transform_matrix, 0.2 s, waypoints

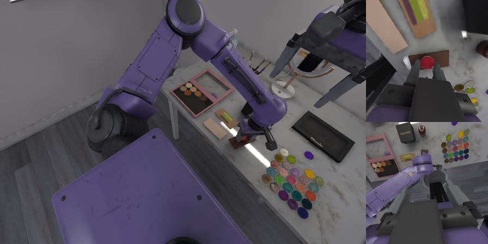R 418 72 373, 0 0 -100, 0 -100 0, 94. L 444 85 36, 0 1 -100, 82 -58 -1, 35. Camera 91 51 599, 31 39 -87, 78 -62 0
right matrix: 1.000 0.000 0.000 0.418 0.000 -1.000 0.000 0.072 0.000 0.000 -1.000 0.373; gripper: 0.094
left matrix: 0.578 0.816 -0.003 0.444 0.816 -0.578 0.006 0.085 0.004 -0.006 -1.000 0.036; gripper: 0.035

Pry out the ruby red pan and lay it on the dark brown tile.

right matrix: 1.000 0.000 0.000 0.417 0.000 -1.000 0.001 0.073 0.000 -0.001 -1.000 0.373
left matrix: 0.574 0.819 0.005 0.445 0.819 -0.574 0.000 0.078 0.003 0.004 -1.000 0.033; gripper: 0.029
